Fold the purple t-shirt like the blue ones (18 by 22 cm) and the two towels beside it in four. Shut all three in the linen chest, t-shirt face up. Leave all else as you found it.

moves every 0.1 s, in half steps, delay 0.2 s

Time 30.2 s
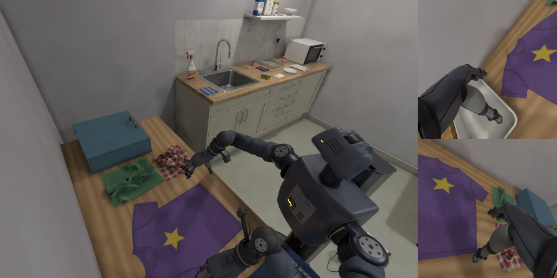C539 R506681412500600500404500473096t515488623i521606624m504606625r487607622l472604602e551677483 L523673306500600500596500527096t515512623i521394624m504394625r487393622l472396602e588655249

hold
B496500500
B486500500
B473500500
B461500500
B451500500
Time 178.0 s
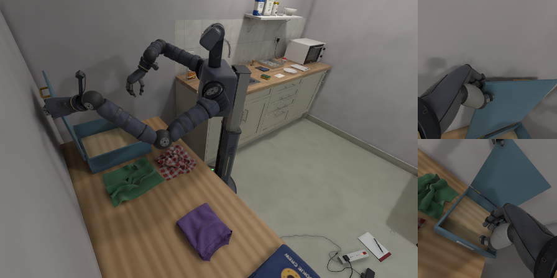C539 R410632514500600500421500439020t515529625i521564626m504564625r487565622l472567610e428590610 L351613434442553561578516560004t516464624i522444626m503446624r488446620l472449609e461643427

L492496494502500499500
L493496495502500499500
L497496497
hold
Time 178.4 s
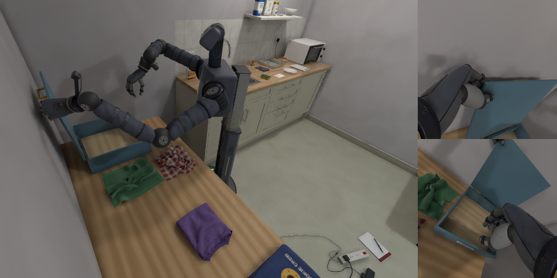C539 R410632514500600500421500439020t515529625i521564626m504564625r487565622l472567610e428590610 L349613432442553563578514561004t516464624i522444626m504446625r488446620l472449609e460641427

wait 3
L501496502
hold
hold
L500500503500500500500t500485494i499510496m500503498
Lt500495499i499503499m500501500
Lt500501500i500499500m500499500r500499500l500499500
Lt500502500i500498500m500498500r500497500l500497500
Lt500503500i501497500m500497500r500496500l500496500
Lt500504500i500496500m500496500r500495500l500495500
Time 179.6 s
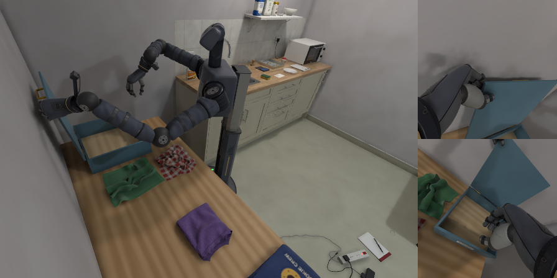C539 R410632514500600500421500439020t515529625i521564626m504564625r487565622l472567610e428590610 L349613432442552563578513561007t515465624i522442626m504445625r488446620l472448609e459640428

Lt500510500i500489499m500488500r500489501l500485500
Lt500508500i499491499r500490501l500487500
Lt500505500i499494499r500492501
Li499499500l501494500
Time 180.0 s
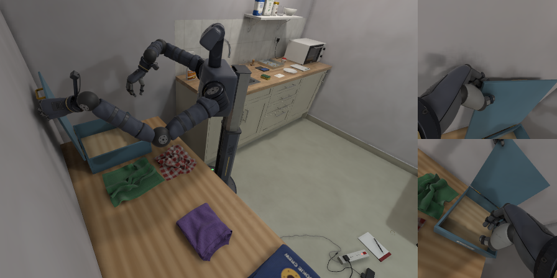C539 R410632514500600500421500439020t515529625i521564626m504564625r487565622l472567610e428590610 L349613432442552563578513561021t515472624i522435626m504437625r488437621l472438609e459640428

hold
hold
hold
Li500501500
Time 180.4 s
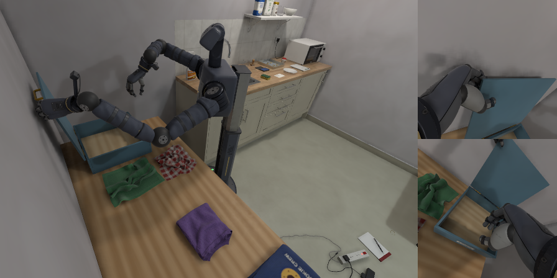C539 R410632514500600500421500439020t515529625i521564626m504564625r487565622l472567610e428590610 L349613432442552563578513561029t515475624i521431626m504432625r488432621l473429609e459640428

hold
L502500499
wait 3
L511494488
L522488473
L536482459
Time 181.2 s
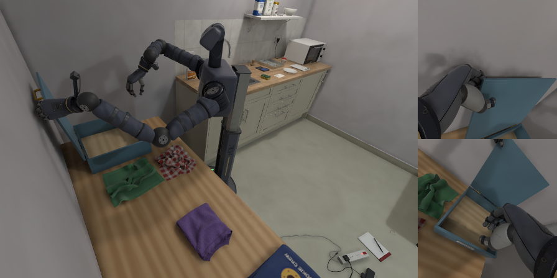C539 R410632514500600500421500439020t515529625i521564626m504564625r487565622l472567610e428590610 L349613432442553563578513561029t515475624i521431626m504432625r488432621l473429609e459640428

R501500502 L546480452498502501500
R501500510 L549488465491512502500i500502499
R500500524 L549498487484524503500i500501500
R497500539e514500538 L553504507481530503500
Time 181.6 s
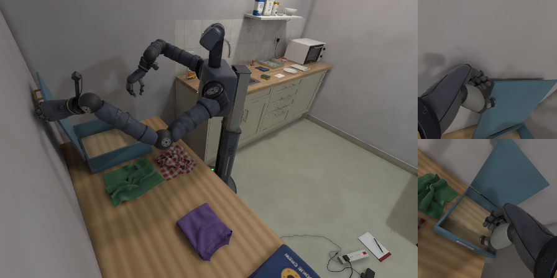C539 R410632514500600500421500439020t515529625i521564626m504564625r487565622l472567610e428590610 L356610424442553563578514560028t515475624i521431626m504432625r488432621l473429609e463640422

R496500551e521500548 L558504518480530504500i500499500
R496498554 L556506525480530504500
R496498551 L551508525480530504500
R496500541500502500500 L541508526481530503500
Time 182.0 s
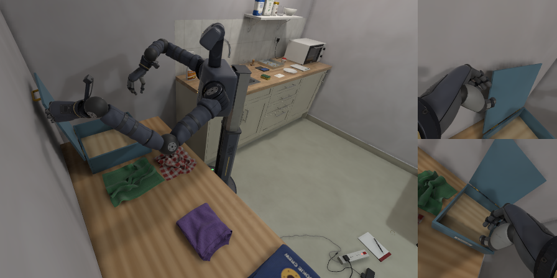C539 R410632522500600500421500439020t515529625i521564626m504564625r487565622l472567610e431591618 L368611424454560565588523541028t515475624i521432625m504432625r488432621l473429609e470642417

R496502535500504500500 L532510525481530503500
R496500532502504499500 L527512525480530504500
R498500531502506499500 L527512525480530504500
R496498532500506500500 L528512526483530504500
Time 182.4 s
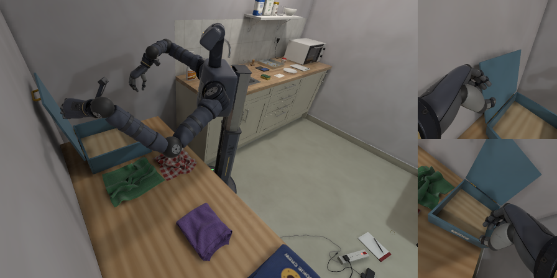C539 R409632532499600500420499440020t515529625i521564626m504564625r487565622l472567610e435593627 L378613430467569564594530516028t515475624i521432625m504432625r488432621l473429609e473643415

R498498534500506500500 L528512526483530504500
R499500533500506500500 L527516525480530504500
R498500531500504500500 L527516525480530504500
R496500530500504500500 L525518526481530503500
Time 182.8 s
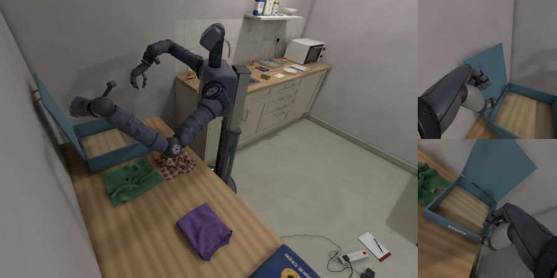C539 R408632540500600500417500444020t515529625i521564626m504564625r487565622l472567610e439594634 L386616436480578559593534486028t515475624i521432625m504432625r488432621l473429609e473642414

R498500528500506500500 L524518524481528503500
R498500528500506500500 L524520524480528504500
R499500527500504500500 L524520524480530504500
R498500525500504500500e517498517 L521522524481530503500
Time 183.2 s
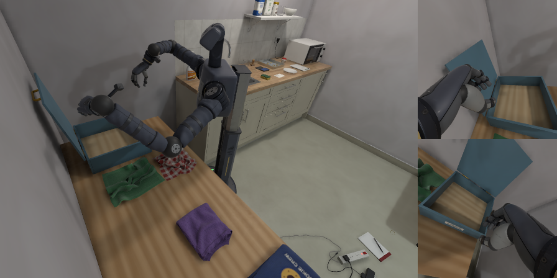C539 R407632545500600500415500447020t515529625i521564626m504564625r487565622l472567610e442595638 L391620440489585551587533464028t515475624i521432625m504432625r488432621l473429609e473642414

R498500525500506500500 L519524525481530503500
R498500525500506500500 L519526525480530504500
R497500524500504500500 L518526524480530504500
R498498523502504499500 L515526524483528504500
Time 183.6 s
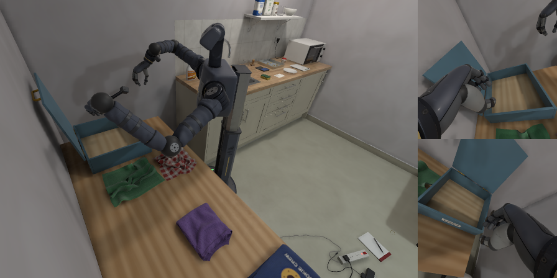C539 R407632551500600500413500450020t515529625i521564626m504564625r487565622l472567610e446596642 L396626445496592539575528440028t515475624i521432625m504432625r488432621l473429609e472642415

R500500521502506499500 L515528524481528506500
R499500520500506500500 L515530524480530504500
R497500518500504500500 L512532524481530503500e496492498
R499500517500504500500 L508532525481528503500e499486493
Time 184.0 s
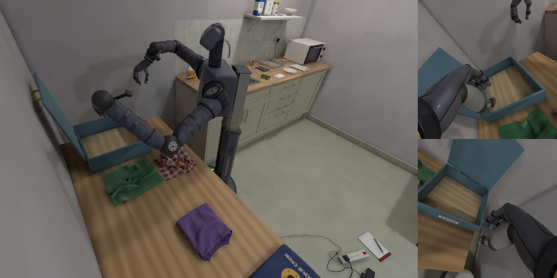C539 R407632557500600500411500454020t515529625i521564626m504564625r487565622l472567610e450597646 L400633451500597523556519419028t515475624i521432625m504432625r488432621l473429609e470642417

R500500516500506500500 L508532522480528504500e496490498
R499498514 L507530520483526504500e496490498
R499500511500504500500 L504528517484522503500e499488496
R500500506 L502520511489516502500e497488497
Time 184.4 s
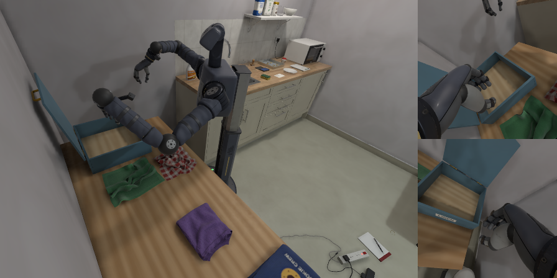C539 R406632561500600500410500457020t515529625i521564626m504564625r487565622l472567610e452598648 L402640456501600508536507407028t515475624i521432625m504432625r488432621l473429609e469640416

R500500503500502500500 L499514508494512502500
L500508503
L501502502500502500500
hold
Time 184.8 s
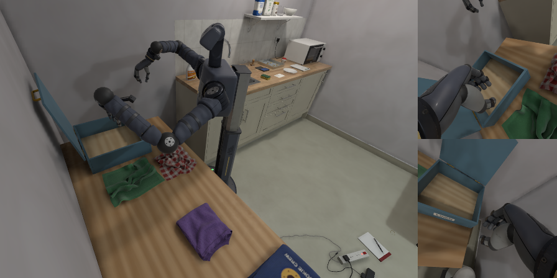C539 R406632562500600500409500459020t515529625i521564626m504564625r487565622l472567610e453598648 L402645458500600500525501403028t515475624i521432625m504432625r488432621l473429609e469638416

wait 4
R499500498
L500500500
hold
hold
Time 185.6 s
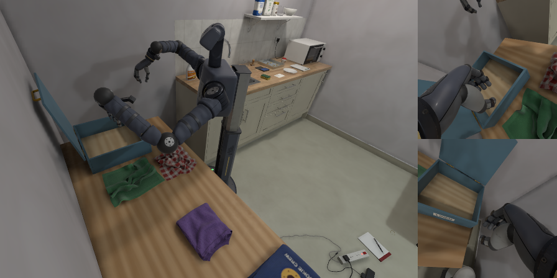C539 R406632562500600500409500459020t515529625i521564626m504564625r487565622l472567610e453598648 L403645458500600501524501403028t515475624i521432625m504432625r488432621l473429609e469638416

B500500503
R500500500 B500500509
B500500519
B500500529
L502500496 B500500539
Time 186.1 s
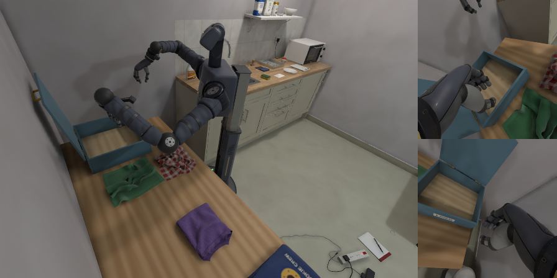C539 R405632561500600500409500458020t515529625i521564626m504564625r487565622l472567610e451598647 L403645457500600500525501403028t515475624i521432625m504432625r488432621l473429609e470638415

R500500497 B500500547
R500500497 L502500496 B500500555
B500500561
B500500567
